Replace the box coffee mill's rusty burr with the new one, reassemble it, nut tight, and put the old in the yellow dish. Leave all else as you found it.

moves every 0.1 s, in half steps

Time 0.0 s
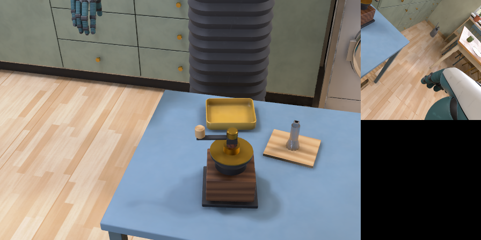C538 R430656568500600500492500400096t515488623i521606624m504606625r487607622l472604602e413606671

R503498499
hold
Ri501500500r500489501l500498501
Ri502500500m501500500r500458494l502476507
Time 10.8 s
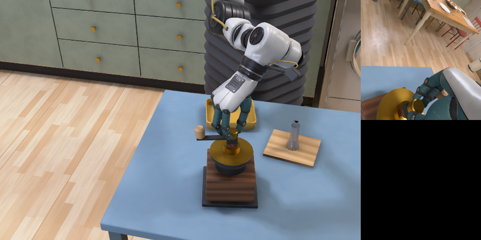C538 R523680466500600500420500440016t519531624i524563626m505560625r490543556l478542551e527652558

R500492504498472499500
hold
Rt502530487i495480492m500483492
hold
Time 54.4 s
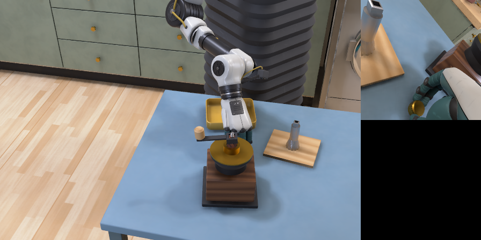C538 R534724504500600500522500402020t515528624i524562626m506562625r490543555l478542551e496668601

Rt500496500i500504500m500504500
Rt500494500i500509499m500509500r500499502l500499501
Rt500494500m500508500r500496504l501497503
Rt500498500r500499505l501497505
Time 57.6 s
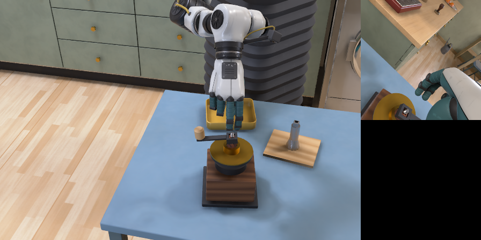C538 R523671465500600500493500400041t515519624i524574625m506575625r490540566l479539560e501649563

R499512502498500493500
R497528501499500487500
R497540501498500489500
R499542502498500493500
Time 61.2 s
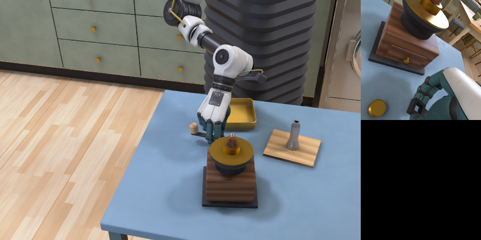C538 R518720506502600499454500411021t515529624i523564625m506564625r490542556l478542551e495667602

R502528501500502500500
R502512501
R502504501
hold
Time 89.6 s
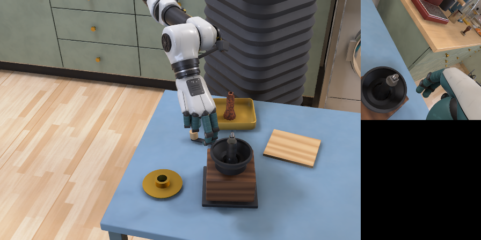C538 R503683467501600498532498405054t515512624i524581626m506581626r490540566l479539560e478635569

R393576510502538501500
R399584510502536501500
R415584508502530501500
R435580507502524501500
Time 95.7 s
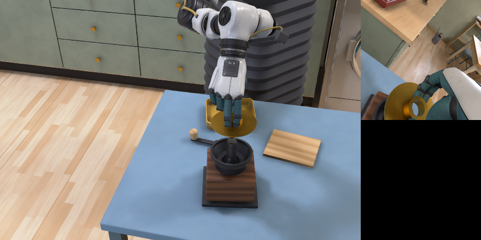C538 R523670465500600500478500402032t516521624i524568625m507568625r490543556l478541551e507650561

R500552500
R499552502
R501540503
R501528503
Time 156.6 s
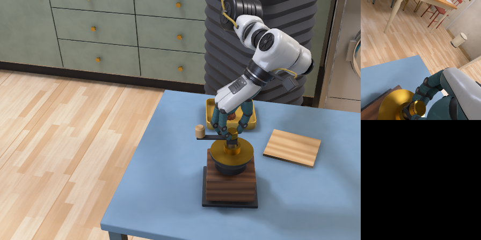C538 R523680465500600500408500461017t513529624i524561625m505561626r490543556l478542551e535646552

Rt510515496m500489495
hold
Rt504515496i497492497m500492497
R504496501500500500500t502509498i498496499m500496499
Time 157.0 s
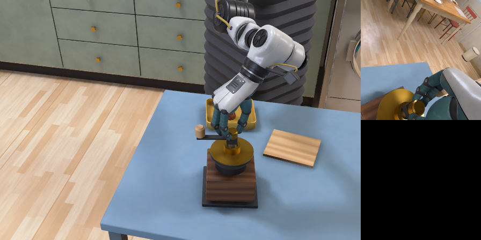C538 R523680465500600500412500453018t516529624i524562625m506561626r490543556l478542551e531649555

Rt500501500i500499500m500499500
R501496503t501498500i501502500m500501500
Rt501496500i501504500m500503499
Rt501492500i500510500m500511499r500499502l500499501
Rt499493500m500512499r500498504l500499504
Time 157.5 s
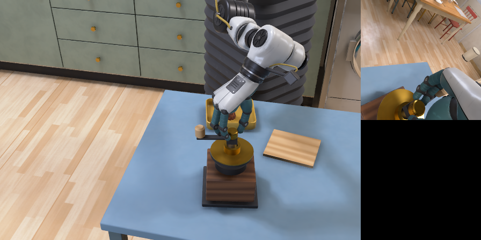C538 R523680465501600500412500453028t517524624i525567625m506566625r490543556l478541551e531649555

Rt499497500i499505500m500507500r500496505l500499503
Rt499500500r500498506l501499505
Rt499501500r500500504l500500503
Rr500501503l500500503
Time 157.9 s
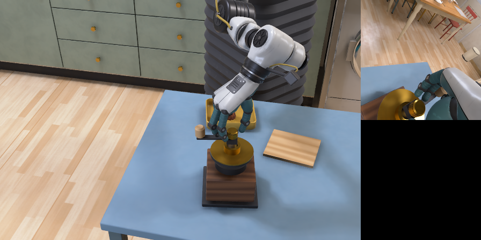C538 R523680465501600500412500453037t516521624i524572625m506573625r490540563l478540556e531649555

Rr500500502
Rr500500502
Rr500500502l501500501
hold
hold
Rl500499501
R499496502
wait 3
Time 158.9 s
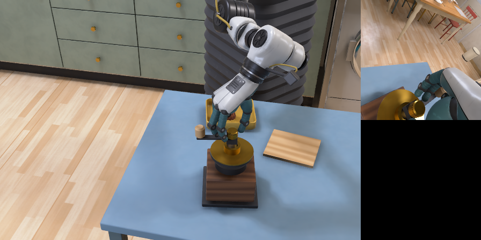C538 R523680465501600500412500453037t515521624i524572625m506573625r490540566l478539559e531649555

R500494504500472500500
R500494504500444500500t500505500i500495500m501495500
R499494504499428502500
R500494504499430502500t500505500i500495500m500495500
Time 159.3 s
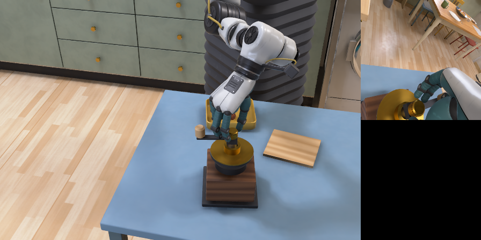C538 R523680465500600500430500429029t515525624i524568626m507569625r490540566l478539559e523653559

R503494503500452500500t500504500i500494500m500495500
Rt500504500i500495500m500495500
Rt500504500i500494500m500495500
Rt500499500i500499500m500495500
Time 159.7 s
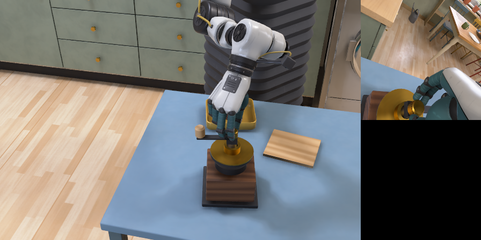C538 R523680465500600500446500416021t515528625i524563626m506564625r490540566l478539559e517654562

Rt500502499i500498499m500499499
Rt502515496i499492497m500495497r500500498l501500499
Rt503527491i498486496m499489495r500500497l501500497
hold
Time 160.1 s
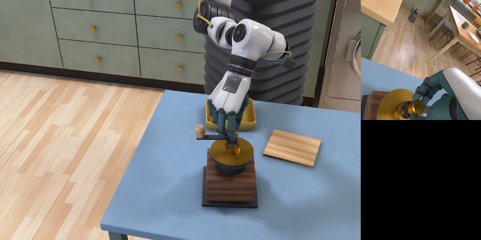C538 R523680465500600500446500416017t515530624i525562626m506562625r490540564l479539557e517654562

Rt503525491i497487496r500500497l501500497
Rt503526491i497487495m500489495r500500497
Rt503526490i497486495r500500497l500500498
R499496504500504500500t504527490m500488495r500500497l500500498
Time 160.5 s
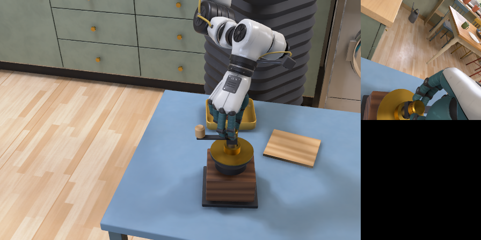C538 R523680465500600500446500416017t515530624i524561626m506562625r490540561l479539555e517654562

R499496504500512500500t504528489l500500498
R499496504500518500500i497485494m499487494r500501497l500501498
R499496502500522500500t504531488i497484494m499486494
R499496504500522500500t506534485i497483493m499485493l500501499
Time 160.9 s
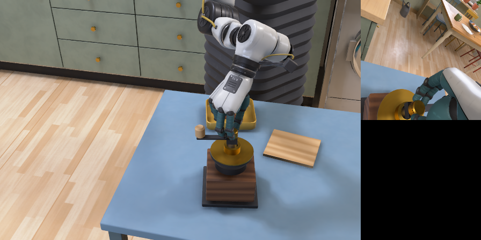C538 R523680465501600500436500423017t512530624i524561625m506562625r490541558l479540552e520654561

R499496504499520502500r499501499l500501499
R499496504499516502500m499484492
R499496504500514500500t509534485r500501499l500501499
R498496506500512500500
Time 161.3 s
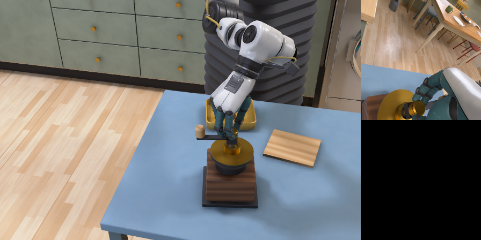C538 R523680465500600500429500430016t511530624i524560625m506562625r490542557l478541551e523653559

R498496506500512500500
R498496506500510500500t511534485r500501499
R496496505500510500500
R496496505502510501500
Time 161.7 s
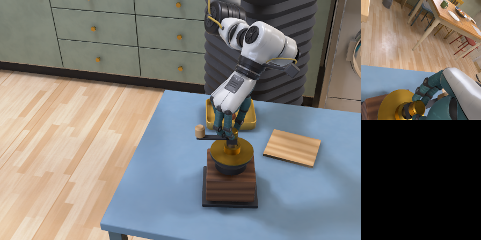C538 R523680465501600499424500434016t511530624i525560625m506563625r490543556l478542551e525653559

R498496506502512501500
R498496506500512500500t513534485m499483492
R498496506500510500500
R496496505500510500500
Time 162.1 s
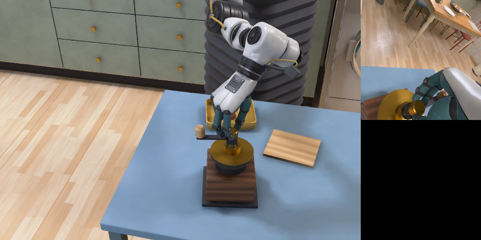C538 R523680465501600500420500439016t511530624i525560625m506562625r490543556l478542551e527652558

R499496504502510501500
R499496504499512502500
R499496504499512502500t514534484i496483493
R499496504500510500500
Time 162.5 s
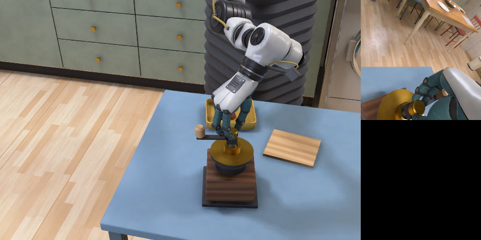C538 R523680465500600500417500445015t511531624i526560625m506562625r490543556l478542551e529651557

hold
R497496503
Rt515534484i495482493
hold
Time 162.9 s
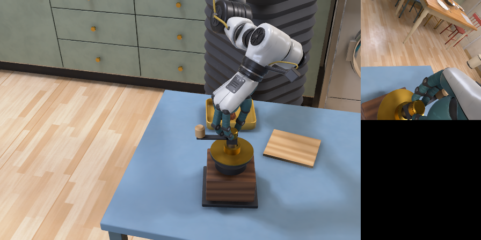C538 R523680465500600500416500446015t511531624i526560625m506562625r490543556l478542551e529651557

Rt513527490i496487495m500487495
Rt504509498i498495499m500496499
Rt499499500i500501500m500501500
R499496504t500497500i500503500m500503500
Rt500496499i500505499m500505499
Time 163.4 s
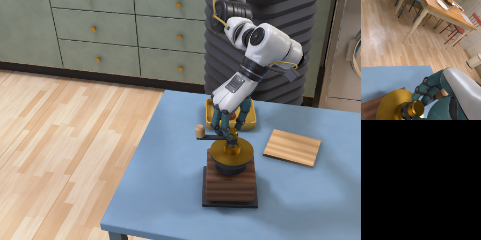C538 R523680465500600500416500446022t511527624i526563625m506564625r490543556l478542551e529651556

Rt503490500i500513500m500512500r500500503l500499504
Rt504491500i498511500m500509500r500499504l500499503
Rt503495500r500498507l501498506
Rt502500500r500499504l500499503
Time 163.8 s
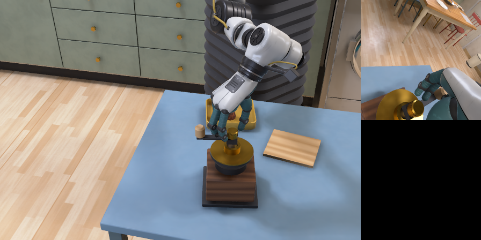C538 R523680465500600500416500446040t514519624i524574625m506574625r490541562l478540556e529651556

Ri499500500r499501503l500500503
R501492503r500500502l500500502
R501474503r500500502
R500450504500498500500t500493500i500506500m500507500
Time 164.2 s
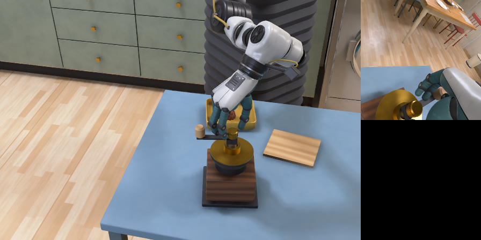C538 R523677465500600500416500446040t515520624i524574625m506574625r490541564l478539558e529650556

R502428511500488500500t500481500i500518500m500518500r500499501l501500501
R506420524500476500500t500481500i500519500m500519500r500499501
R509424544500458500500r500499501
R513436561500446500500
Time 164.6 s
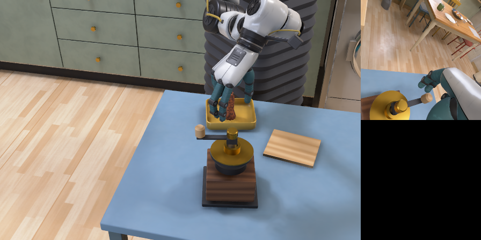C538 R524663471500600500428500430078t515500624i524594625m506594625r490540565l479539559e524650557

R515454566500448500500r500500501
R515472560500460500500
R511486537500478500500
hold
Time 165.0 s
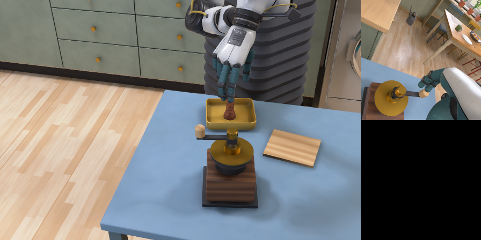C538 R526659480500600499446499416080t515499624i524594625m506594625r490540566l479540559e512654563

hold
hold
hold
hold
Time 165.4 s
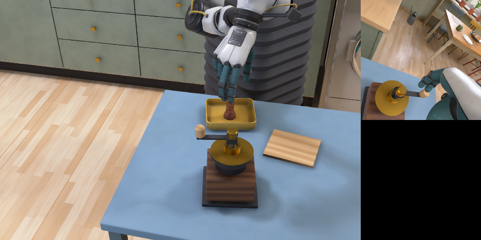C538 R526659480500600500446500416080t515499624i524594625m506594625r490540566l479540559e511654563

hold
hold
hold
hold
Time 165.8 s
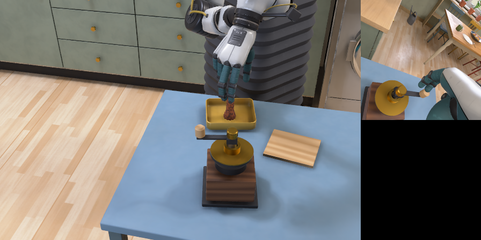C538 R526659480500600500446500416080t515499624i524594625m506594625r490540566l479540559e511654563

hold
hold
hold
hold
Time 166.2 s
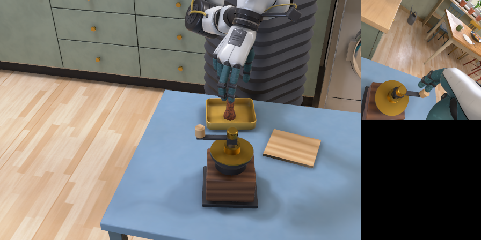C538 R526659480500600500446500416080t515499624i524594625m506594625r490540566l479540559e511654563

done
